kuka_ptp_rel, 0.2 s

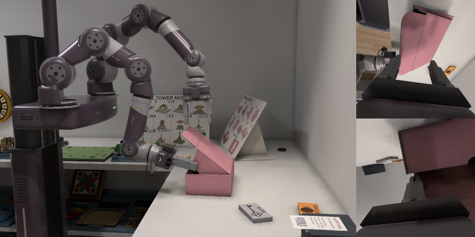R joints -20 51 61 82 19 -88 4, 491 -107 861, 97 1 -25, -1 100 -1, 2. L joints -18 28 26 81 16 38 -82, 493 8 998, 6 -20 -98, 100 3 6, 74. Torso joints 758. Base. Camera 680 -1350 1208, -19 97 -15, 98 19 -2

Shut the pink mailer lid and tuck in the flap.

R: GRIP(3.0)
L: PTP_REL {A1 -0.19, A2 2.36, A3 0.74, A4 -1.40, A5 1.20, A6 -0.75, A7 -2.29}
